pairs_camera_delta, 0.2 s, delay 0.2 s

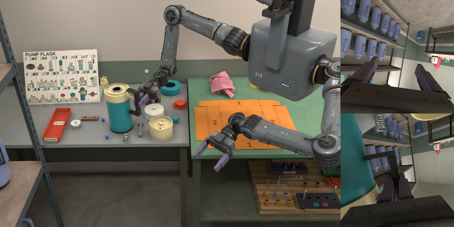R -155 -48 1758, -51 63 -58, 85 27 -44, 15. L 140 184 1402, -65 70 -30, 70 39 -60, 94. Base. Camera 1876, -3 -82 -57

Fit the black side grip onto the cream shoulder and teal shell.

R: position x=+0 y=+4 z=+3 grip=-5 | L: position x=+0 y=+0 z=+0 | base forward=+0 left=+0 turn_left=+0.0
